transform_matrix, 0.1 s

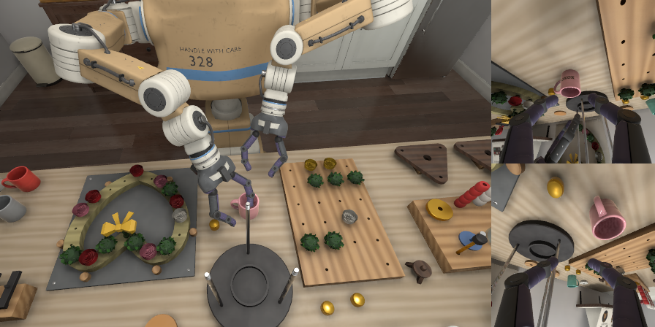R 549 11 120, 39 39 -83, -71 71 0, 47, tips 0 -32 146, 0 32 147. L 430 75 119, 51 -24 -83, 42 91 0, 46, tips 0 32 146, 0 -31 146. Base. Camera 827 0 655, -62 6 -79, 10 99 -1
right matrix: -0.587 -0.707 0.393 0.549 -0.588 0.707 0.393 0.011 -0.556 0.000 -0.831 0.120; gripper: 0.047; thumb: 0.000 -0.032 0.146; index: 0.000 0.032 0.147
left matrix: -0.752 0.424 0.505 0.430 0.349 0.906 -0.241 0.075 -0.560 -0.005 -0.829 0.119; gripper: 0.046; thumb: 0.000 0.032 0.146; index: 0.000 -0.031 0.146
base: 0.000 0.000 0.000

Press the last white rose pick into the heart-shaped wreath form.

right matrix: -0.587 -0.707 0.393 0.549 -0.589 0.707 0.392 0.012 -0.555 -0.001 -0.832 0.120; thumb: 0.000 -0.032 0.145; index: 0.000 0.032 0.146
left matrix: -0.752 0.424 0.505 0.429 0.348 0.906 -0.242 0.076 -0.560 -0.006 -0.828 0.119
base: 0.001 0.064 -0.003
